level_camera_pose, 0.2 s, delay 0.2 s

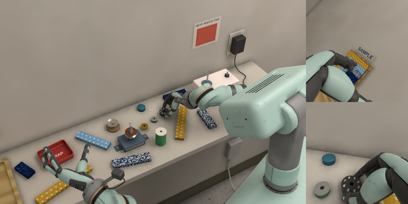R 48 955 982, -55 82 -11, -19 0 98, 19, tips 13 18 104, 12 62 105, 5 37 56. L -212 714 596, -25 -10 96, 95 18 27, 81, tips 13 10 103, 18 -89 104, 3 -89 105. Camera 974, 0 68 73, 100 0 0
R512739496445582489481500598019t500500500i500500500m500500500 L447678399475490596595518527081t500500500i500500500m500500500

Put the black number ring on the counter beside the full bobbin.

R512740495445583489481500598004t500505499i501495499 L447679399475490596595518527081
